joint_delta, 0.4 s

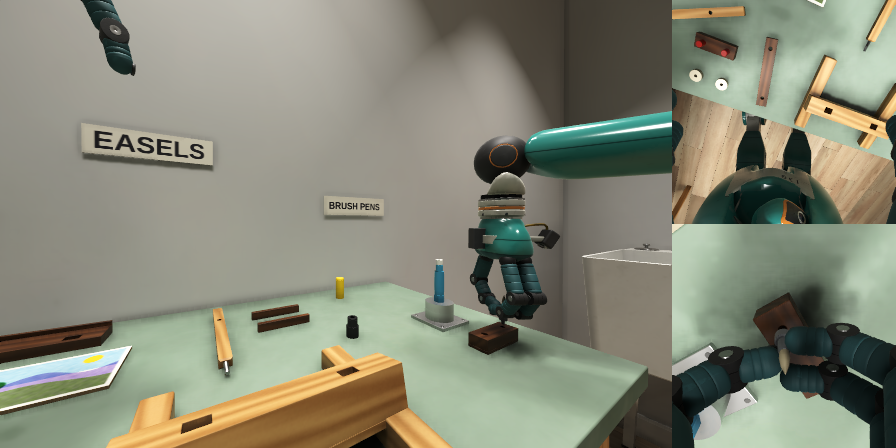R joints -40 70 62 130 88 -90 -122, 230 -505 39, 1 0 -100, -72 70 -1, 0, tips 0 -9 129, 12 9 131, -12 5 129. L joints 151 43 -83 82 -54 99 -15, 439 -15 326, 0 0 -100, 0 -100 0, 126, tips 0 75 145, 12 -74 147, -12 -74 147. Torso joints 384. Base. Camera 157 -65 180, 69 -73 -1, -73 -69 0

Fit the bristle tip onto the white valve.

R508533617474584408511500t500503498i500495498m500500500 B500500500
